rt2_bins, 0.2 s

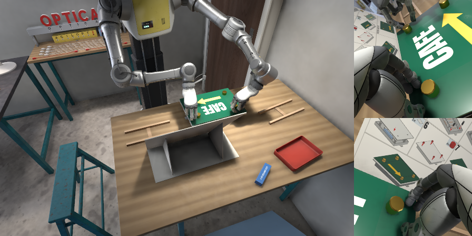R 650 -38 80, 0 0 -100, 90 -43 0, 28, tips 15 29 134, 26 72 135, 7 73 136, -11 43 71. L 736 206 80, 0 0 -100, 10 99 0, 27, tips 15 -29 134, 26 -73 136, 7 -72 135, -11 -43 71. Base. Camera 1284 -437 819, -63 30 -71, 47 88 -4

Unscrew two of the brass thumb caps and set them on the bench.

0 129 127 128 128 128 128 186 128 128 128 128 128 128 128 128 128 128 128 128 129 127 127 128 128 128 187 128 128 128 128 128 128 128 128 128 128 128 128 128 128 128
